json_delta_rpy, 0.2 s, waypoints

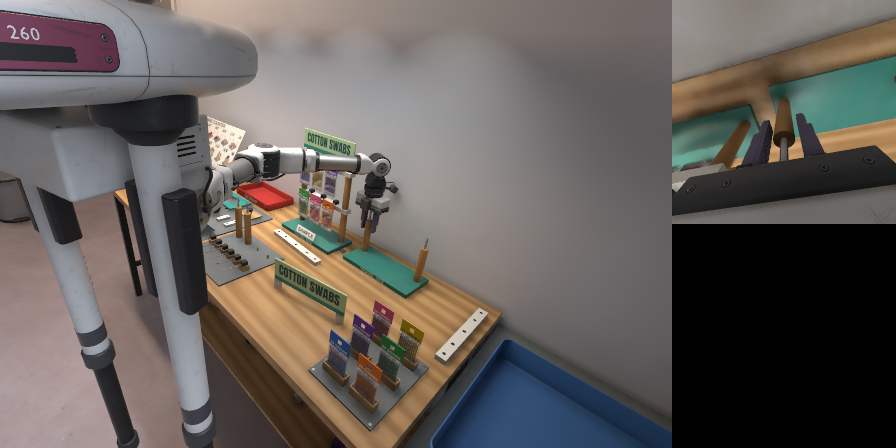R 852 -169 893, 0 0 -100, -32 -95 0, 34. Base. Camera -124 -495 1404, 81 37 -45, 46 -88 10

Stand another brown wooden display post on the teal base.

{"arm": {"position": {"x": 0.1, "y": 0.0, "z": -0.3}, "rotation": {"roll": 0.1, "pitch": 0.5, "yaw": 0.0}, "grip": 0.36}, "base": {"forward": -0.1, "left": 0.1, "turn_left": 0.0}}
